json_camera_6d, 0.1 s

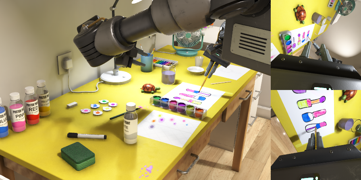R 313 -68 1419, -31 79 53, -80 -52 31, 6. L 31 -123 1329, 69 22 69, 22 -97 9, 33. Camera 591, 1 -92 -40
{"right": {"position": [0.313, -0.068, 1.419], "rotation": [-0.520, 0.330, -0.788, -0.796, -0.523, 0.305], "gripper": 0.006}, "left": {"position": [0.031, -0.123, 1.329], "rotation": [-0.688, -0.088, 0.721, 0.218, -0.972, 0.089], "gripper": 0.033}}

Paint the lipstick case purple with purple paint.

{"right": {"position": [0.317, -0.066, 1.417], "rotation": [-0.520, 0.332, -0.787, -0.797, -0.519, 0.308], "gripper": 0.000}, "left": {"position": [0.030, -0.123, 1.330], "rotation": [-0.688, -0.087, 0.721, 0.217, -0.972, 0.090], "gripper": 0.033}}
